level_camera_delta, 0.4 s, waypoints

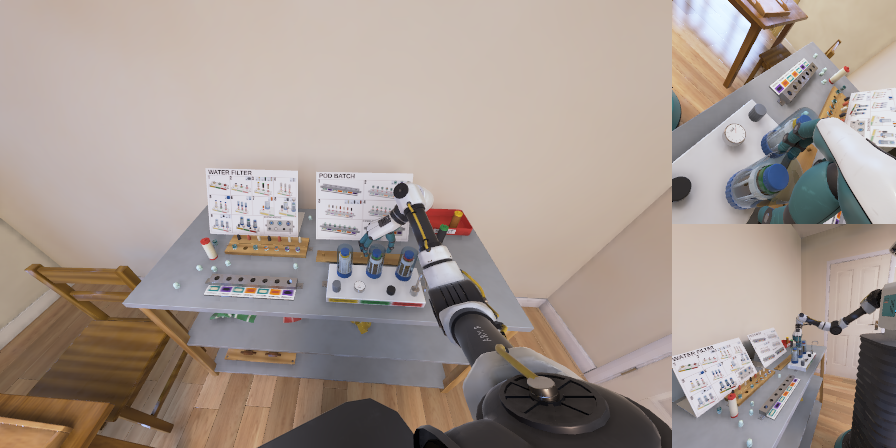R 140 567 528, 1 100 1, -99 1 -11, 64, tips 16 7 124, 24 86 125, 7 85 125, -10 41 58, -22 41 53. Base. Head -22 40. Camera 723, 0 65 76, 100 0 0

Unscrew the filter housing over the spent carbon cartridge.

R502501498500601500496t499503500i499498501m500500501r500499505l501498506 B500500500 E500500
